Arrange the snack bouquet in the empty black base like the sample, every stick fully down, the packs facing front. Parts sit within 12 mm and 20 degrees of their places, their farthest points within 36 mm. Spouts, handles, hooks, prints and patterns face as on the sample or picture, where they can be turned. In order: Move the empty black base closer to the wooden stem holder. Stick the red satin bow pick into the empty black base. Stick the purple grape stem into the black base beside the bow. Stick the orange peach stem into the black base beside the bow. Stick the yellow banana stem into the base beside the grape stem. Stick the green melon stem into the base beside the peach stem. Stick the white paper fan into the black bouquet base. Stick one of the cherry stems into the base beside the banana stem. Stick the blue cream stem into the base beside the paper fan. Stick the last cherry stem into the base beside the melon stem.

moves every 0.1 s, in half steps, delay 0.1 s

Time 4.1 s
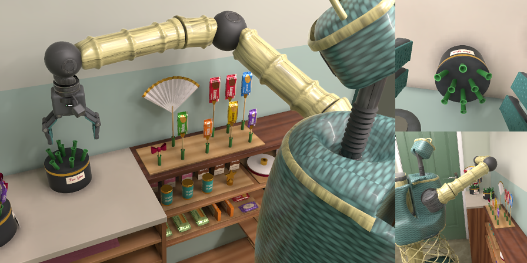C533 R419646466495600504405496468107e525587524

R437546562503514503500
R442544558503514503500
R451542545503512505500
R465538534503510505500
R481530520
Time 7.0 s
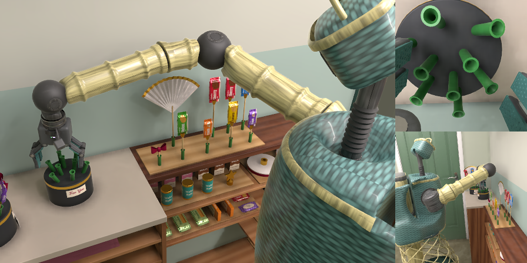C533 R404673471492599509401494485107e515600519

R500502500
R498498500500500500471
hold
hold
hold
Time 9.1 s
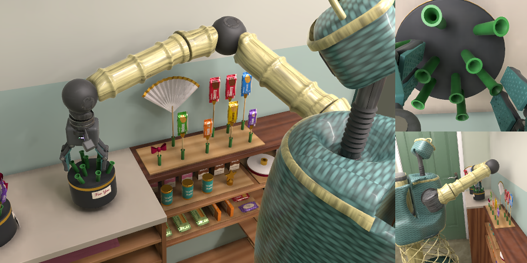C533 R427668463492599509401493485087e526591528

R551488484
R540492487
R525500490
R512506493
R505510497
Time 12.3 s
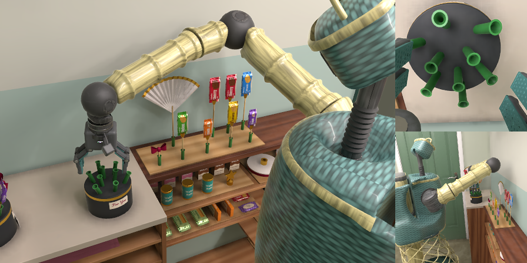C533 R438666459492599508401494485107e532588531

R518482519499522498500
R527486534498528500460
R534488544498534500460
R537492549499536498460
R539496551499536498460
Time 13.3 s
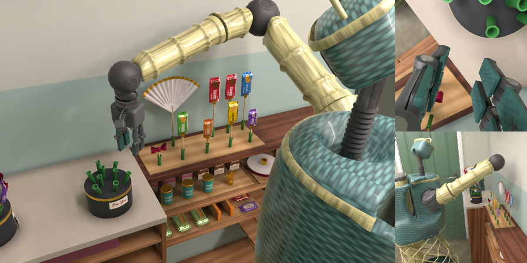C533 R456662482500600508410497544038e552581543

R544506554499536498500
R542508554499538498500
R542510554499538498500e553506528
R540510553499536498500e553510528
R539510551499534498500
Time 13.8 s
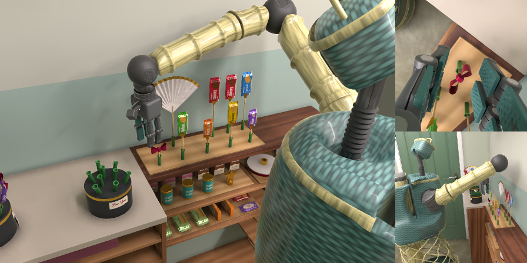C533 R468665497504600505431499573038e567581550

R536514544499534498500
R527516534499530498500
R517518523499524498500
R509518513500516500500
R505516505500510500500
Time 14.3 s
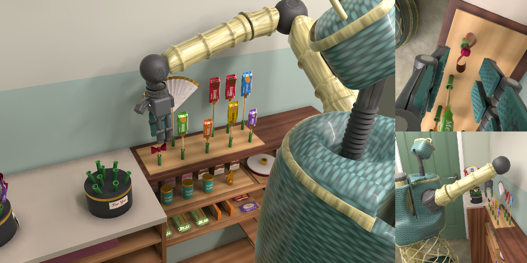C533 R476669506507600501454502589038e577583555

R502510500
hold
hold
hold
R498520500
R496538499
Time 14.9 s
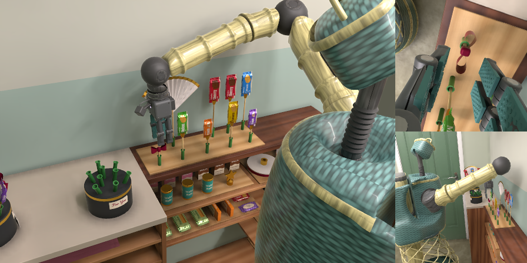C533 R476671507507600501457502590038e577583556

R496538499
R498526500
R500514498
hold
hold
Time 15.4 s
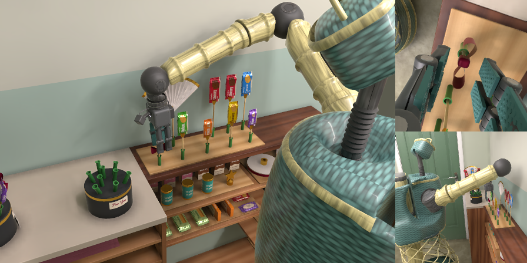C533 R476679507507600501457502590038e575587556

R500498500500500500470
hold
hold
hold
hold
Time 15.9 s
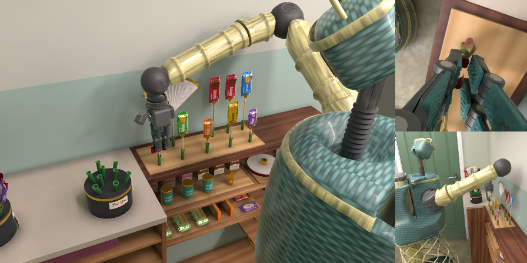C533 R476679507507600501457502590008e575587556

hold
R500480500
R500458500
R500444498
R499442498
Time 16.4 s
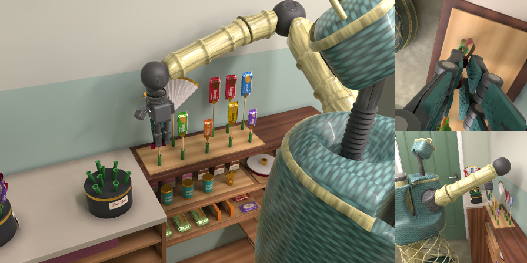C533 R476675507507600501457502590008e576585556

R497452495502500500500
R497462489504500501500
R490464465505496503500
R483460438507494504500e470470474
R479460418511492505500
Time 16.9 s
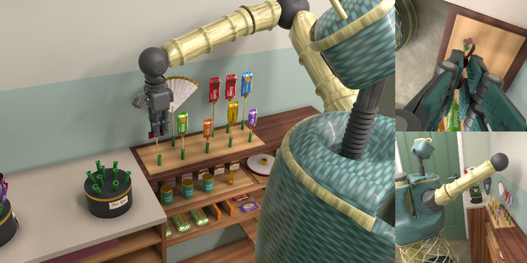C533 R474661501505600504455498589008e577578552

R476460407511492505500
R475460403511492507500
R475462405511492507500
R473466402511492507500
R471474402511492507500
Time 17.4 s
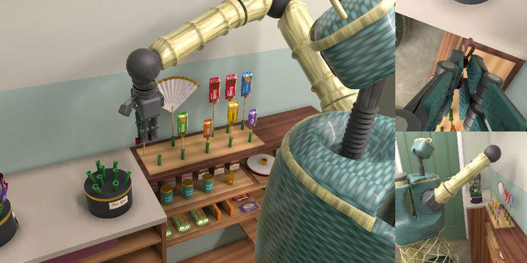C533 R467650476499599516449486585008e563565539

R468480399510490509500
R467488401508492508500
R471494412509492506500
R473500425509492506500e449488442
R477506445507494506500
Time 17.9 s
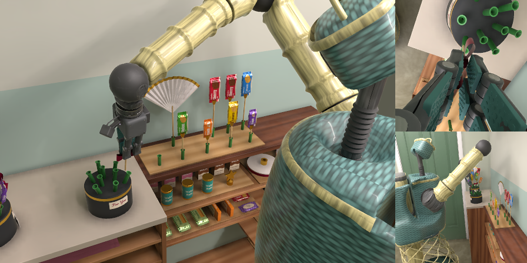C533 R460646452491597524444475579008e547555519

R482512465505496503500
R490516483503498503500
R495518497501498502500
hold
hold
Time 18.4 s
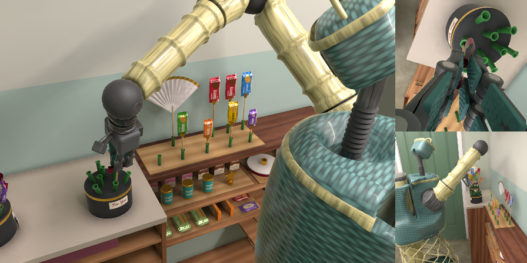C533 R455650443487595528442470575008e539555511

R500500500
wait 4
R500500500
hold
hold
R499508506500500502500
R498516510497498503500
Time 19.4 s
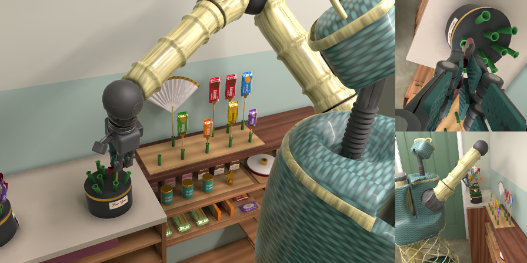C533 R455650444487595528442470576008e539555511

R497520512
R496522509
R495526505
R494530507
R494526507
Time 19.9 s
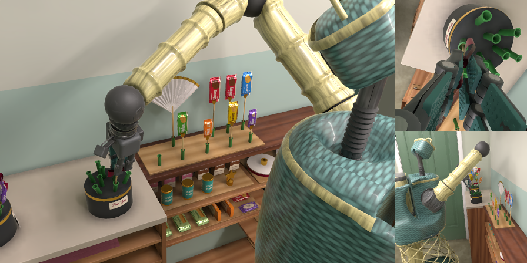C533 R454656446486595527442470575008e538558514

R497522505
R497518503
R497512503
R500506502
hold
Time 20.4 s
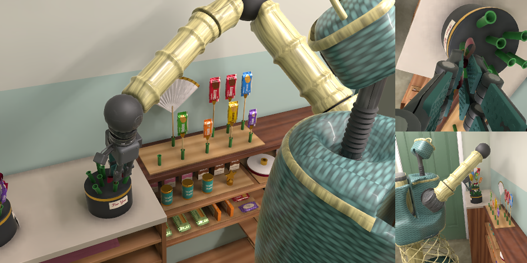C533 R453661448486595527442470575008e536561514

hold
R500500500
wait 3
R500500500500500500528
hold
hold
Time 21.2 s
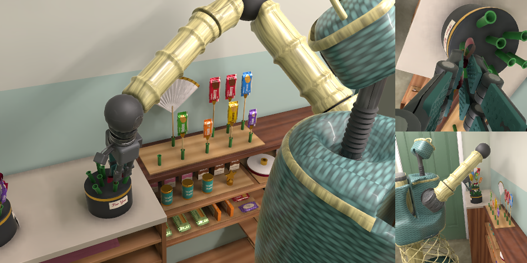C533 R453661448485595527442470575013e536561514

hold
R500494498
R503480495
R506468491
R510468492
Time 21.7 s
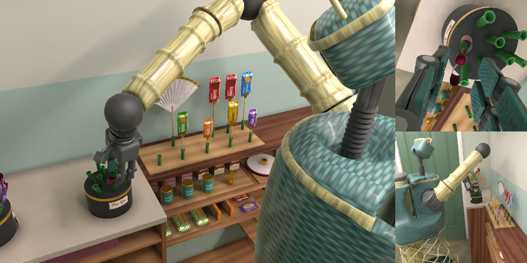C533 R453659447485595527442470575036e537560514

R516472504498502500504
R528474521499502498500
R545474542497502497500
R561476559495504495500
R571478571495504495500
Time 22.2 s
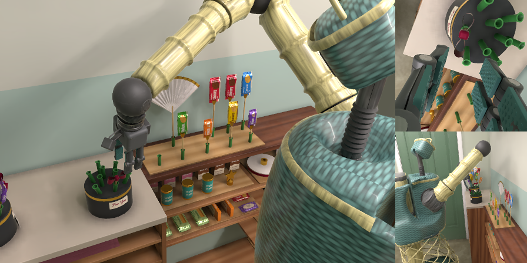C533 R459652449486596526442471576040e546556519

R572480576495502495500
R572480576495504495500
R572480576495504495500
R574482576495504495500
R573482578496504493500e599522556
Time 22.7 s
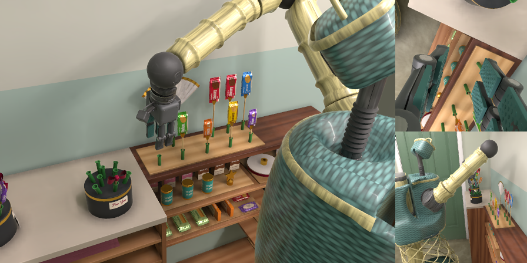C533 R480646471491597521444478580040e571557536

R573482578496506493500e600526552
R571482578497506495500
R574482576497506495500
R572480576497506495500
R571482578497506495500
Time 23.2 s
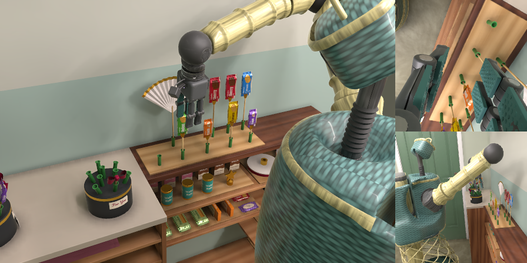C533 R500641492496599517447484583040e600564549

R571484578497506495500e603540526
R572482576497504495500e599544523
R574484576497504495500
R574490574497506495500
R576496575498506493500
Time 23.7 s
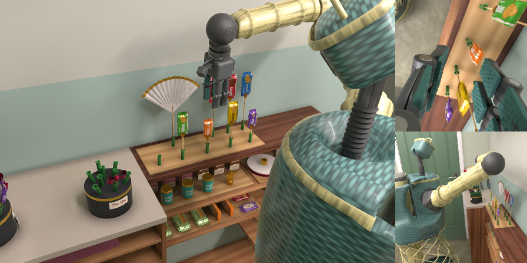C533 R520636513499599513450489586040e629575556

R578502575496506493500
R579510571496504493500
R579516570498504493500e584568503
R576526567498504493500
R569538561496504493500
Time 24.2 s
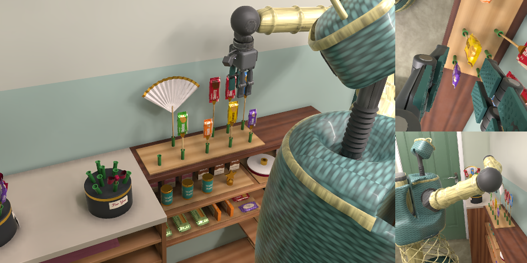C533 R542638533504600508453495588040e655591557

R556548547496504493500
R541556535498504493500
R524560520497504495500
R512554509
R505538503499502498500
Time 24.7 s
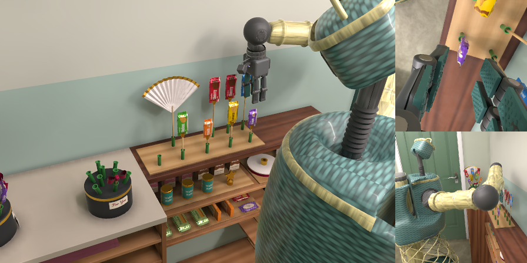C533 R556651545509599504456501590040e669605557

R502522500
R498510500
hold
hold
hold
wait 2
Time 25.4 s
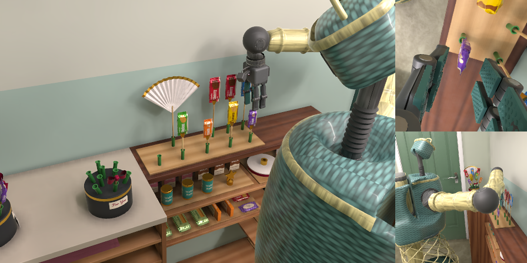C533 R556657545511599503457502590040e669607557

R499498498
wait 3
R500518498
R500536498
R500544500
R499542498
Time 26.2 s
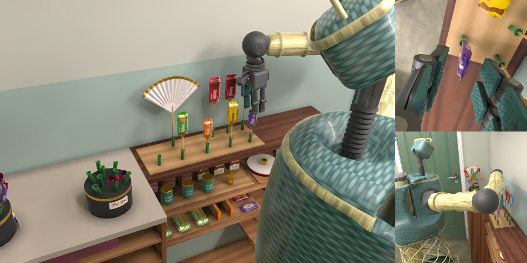C533 R556662545511599503457502590040e669608557

R499534498
R499524498
hold
R500502500
R500500500500500500470
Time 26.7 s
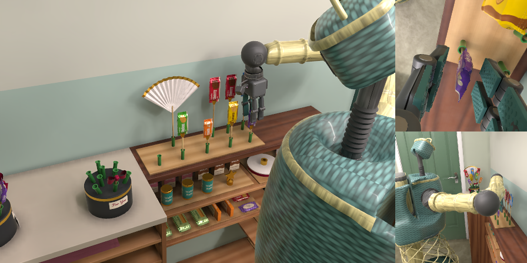C533 R556669545511599503457502590040e669611558

hold
hold
hold
R500500498500500500497
hold
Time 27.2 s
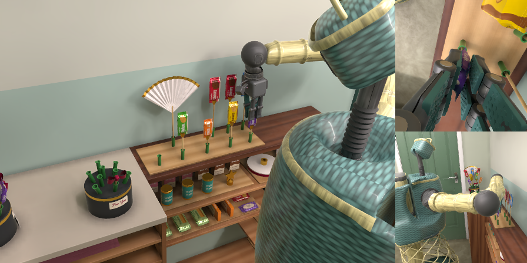C533 R556670545511599503457502590011e669611558

hold
R498478500
R498456500
R498442500
R499440498e496488499
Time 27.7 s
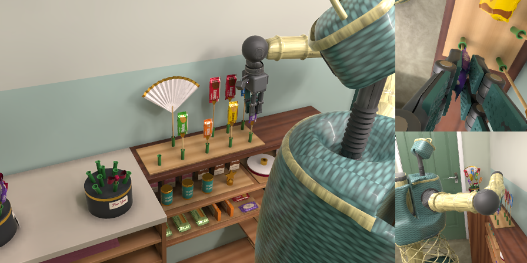C533 R556663545510599503457502590011e669609557

R498444491500500498500
R498448485503498497500
R495444470503498497500
R492442457503498495500
R486448451503498495500
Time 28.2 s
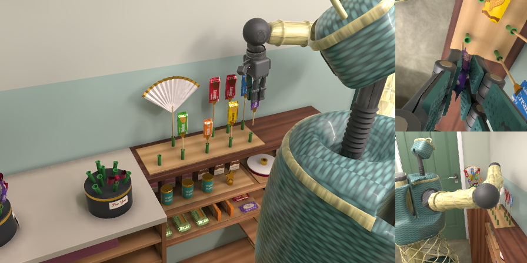C533 R556648540512599504456501590011e667603557

R476454447503498495500
R456462437503498495500
R437470430505498497500
R424476427505496497500e397426499
R417482428505496497500
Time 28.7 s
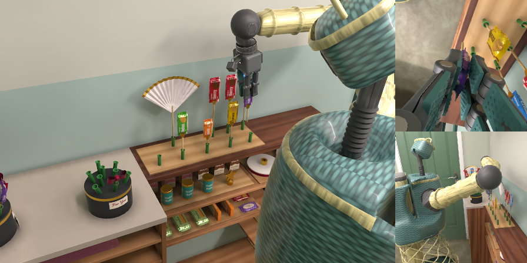C533 R544637524516598510454499589011e651586557

R416490431505498497500
R413492435506498500500
R411494434506496501500e386446477
R411496434506496501500e383454475
R411496436506496500500e384456469
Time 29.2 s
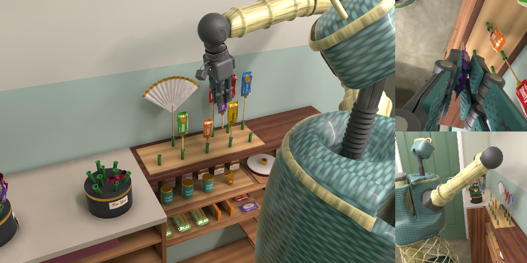C533 R521634505518597516451495587011e619567552

R411496436506496500500e384460462
R411498434506496501500
R411498434506498501500
R411498434506498501500
R409498434506496501500
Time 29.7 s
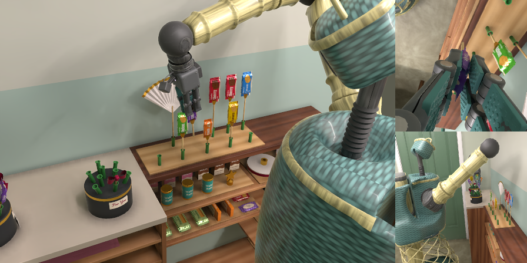C533 R497633488519596523449489585011e587555541

R409498436508494502500
R411498436508496502500e400490440
R411498436508496502500
R411498436508496502500
R413498435508496502500
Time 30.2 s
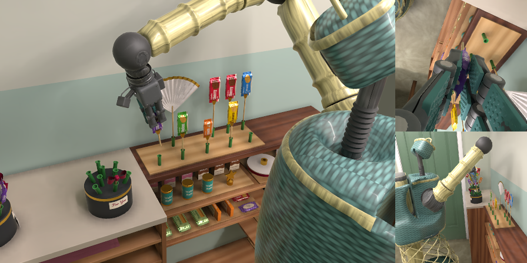C533 R472632470517594531445483582011e559551523

R411500434508496502500
R411500434508496502500
R413502435508496502500
R415502435506496501500
R416502433506496500500
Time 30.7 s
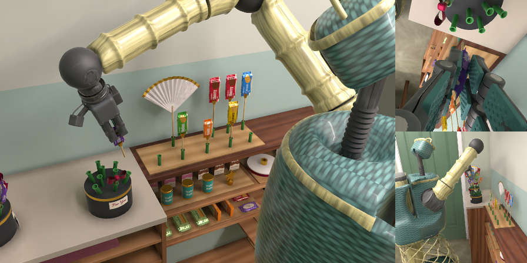C533 R451632453516591537443478579011e535552501

R423506437507496498500
R436510443505498497500
R455512451501500496500
R469516461500502494500
R479524470500502492500
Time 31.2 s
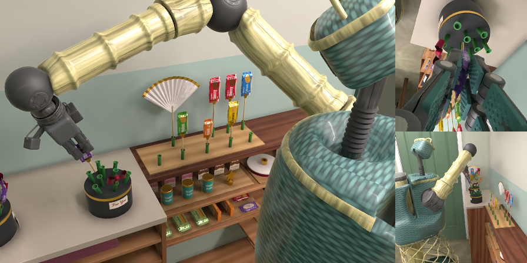C533 R432634435520589541441477577011e517558481

R487530476500502492500
R494530490
R501522502
R503510505
hold
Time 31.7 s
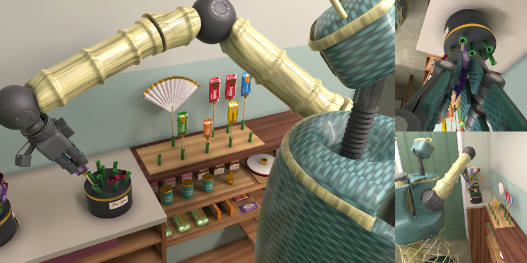C533 R429641432524588541441480578011e511564476

hold
R500500500
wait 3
R502502500
hold
hold
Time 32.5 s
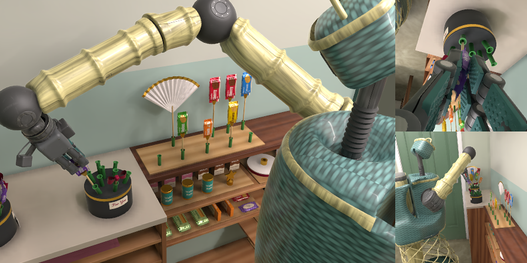C533 R429642432524588541441480578011e511564476

hold
R503508503
R504516507
R504520509
R504520509
R506524510
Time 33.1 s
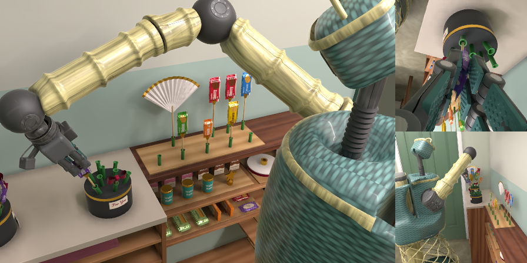C533 R430645433524588541441480578011e511565478

R505528512
R503526511
R504520507
R503516505
R503512505
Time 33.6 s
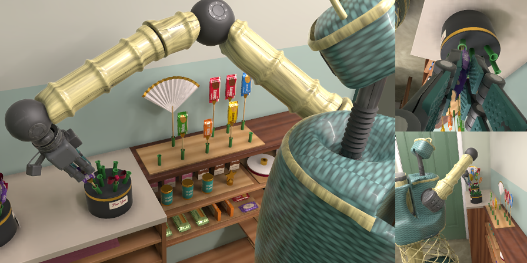C533 R431652436524588541441480578011e510567480

hold
hold
R500500500500500498525
hold
hold
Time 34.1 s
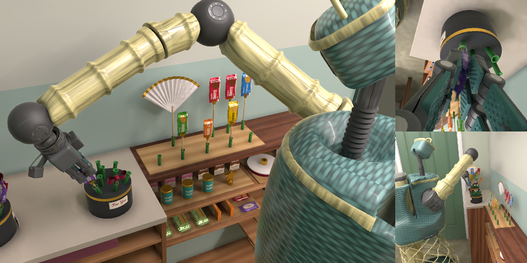C533 R432653437525588541441480578011e510568481

hold
R500498500
R498482493
R494464484
R492456482
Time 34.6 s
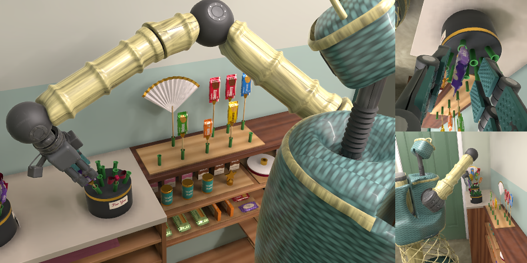C533 R431652436525588541441481578036e510568480

R494458484500500500504
R503464495500500502500
R517468506498502501500
R539466524495502503500
R557464543493502502500
